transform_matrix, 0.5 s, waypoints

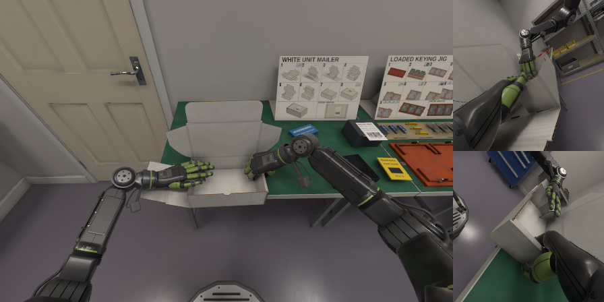R 493 -121 20, 22 1 -98, -5 100 0, 18, tips 15 34 122, 21 67 124, 4 67 124, -12 66 122, -27 68 109. L 448 120 13, 9 -52 -85, -32 79 -52, 27, tips 49 -105 74, 26 -141 101, 4 -153 101, -18 -145 97, -39 -122 86. Base. Head 0 47. Camera 100 -1 585, 68 0 -73, 0 -100 0
right matrix: -0.974 -0.049 0.221 0.493 -0.047 0.999 0.011 -0.121 -0.221 0.000 -0.975 0.020; gripper: 0.018; thumb: 0.015 0.034 0.122; index: 0.021 0.067 0.124; middle: 0.004 0.067 0.124; ring: -0.012 0.066 0.122; little: -0.027 0.068 0.109
left matrix: -0.943 -0.321 0.087 0.448 -0.318 0.793 -0.519 0.120 0.098 -0.517 -0.850 0.013; gripper: 0.027; thumb: 0.049 -0.105 0.074; index: 0.026 -0.141 0.101; middle: 0.004 -0.153 0.101; ring: -0.018 -0.145 0.097; little: -0.039 -0.122 0.086
base: 0.000 0.000 0.000
head: -0.001 0.819

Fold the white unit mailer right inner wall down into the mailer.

right matrix: -0.977 -0.050 0.209 0.493 -0.036 0.997 0.070 -0.123 -0.212 0.061 -0.975 0.021; gripper: 0.000; thumb: 0.016 0.045 0.119; index: 0.021 0.058 0.123; middle: 0.004 0.063 0.124; ring: -0.012 0.063 0.121; little: -0.027 0.065 0.109
left matrix: -0.938 -0.344 0.050 0.446 -0.321 0.800 -0.507 0.120 0.134 -0.491 -0.861 0.000; gripper: 0.028; thumb: 0.051 -0.104 0.075; index: 0.026 -0.143 0.097; middle: 0.004 -0.154 0.101; ring: -0.018 -0.145 0.098; little: -0.042 -0.114 0.094
